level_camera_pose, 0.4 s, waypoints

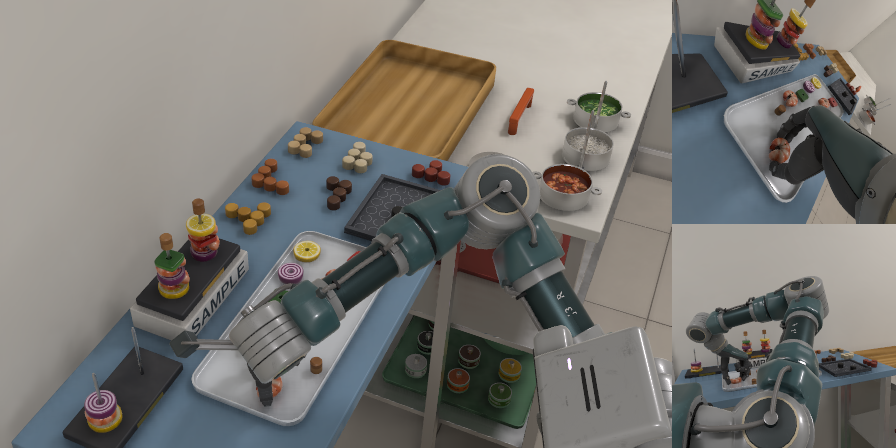R -89 939 773, -1 100 0, -1 0 100, 37, tips 15 18 124, 24 70 125, 6 70 125, -10 40 63, -21 39 56. Base. Camera 957, 0 65 76, 100 0 0
R478735443499600500499500600037t500500500i500500500m500500500r500500500l500500500 B500500500

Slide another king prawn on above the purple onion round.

R478732443499600500499500600020t500508499i500498499m500496499r500500497l500501497
